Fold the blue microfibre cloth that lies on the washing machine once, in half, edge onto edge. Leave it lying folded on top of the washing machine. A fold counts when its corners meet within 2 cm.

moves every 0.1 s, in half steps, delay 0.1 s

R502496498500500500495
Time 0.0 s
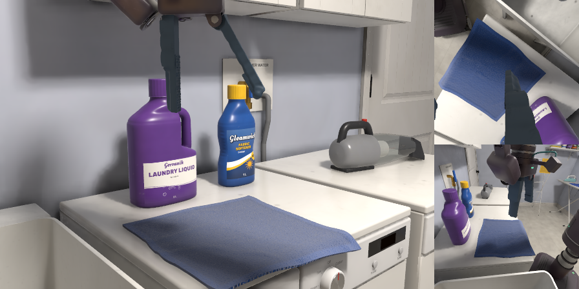C511 R483519417500600500401500513116e528430381

R502502502
R505514507500500502483
R510534521501500504500
R514556534501500504481
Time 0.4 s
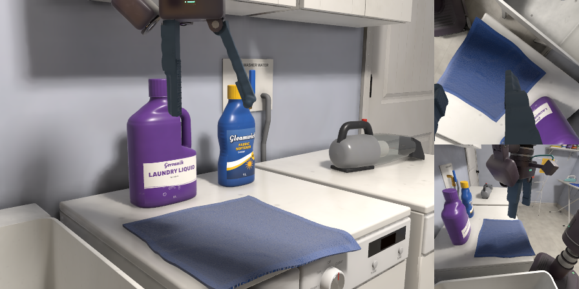C511 R484522419499600500401499512099e528432382

R516574544503500506500
R517582548503500506484
R517582550503500508500
R518584552501500508497
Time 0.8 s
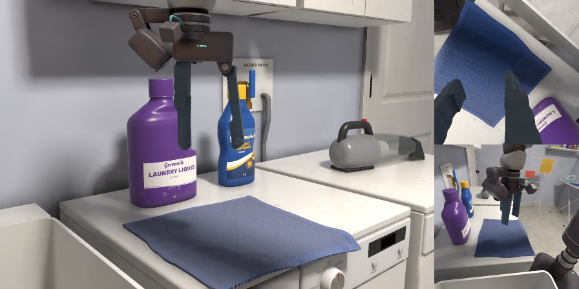C511 R487541429496600500401496512073e530442391

R518582554
R522586551
R517582550
R517580550
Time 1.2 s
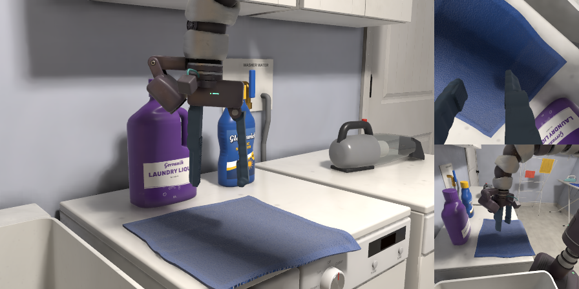C511 R491559441494600499401494512070e532457401

R516572544
R512556534
R509540525
R505522515
